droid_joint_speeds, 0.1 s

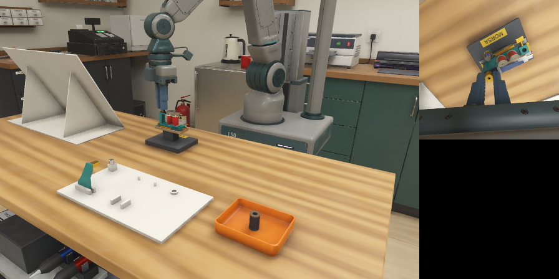R joints 18 11 -10 121 3 48 -7, 413 -182 122, 0 0 -100, 38 92 0, 12. Torso joints 453. Base. Camera 1090 414 353, -79 -50 -36, -54 84 1

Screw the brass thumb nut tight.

[-0.27, 0.01, -0.30, 0.00, 0.07, 0.00, 2.18, 1.00, 0.000, 0.000, 0.000, 0.00]
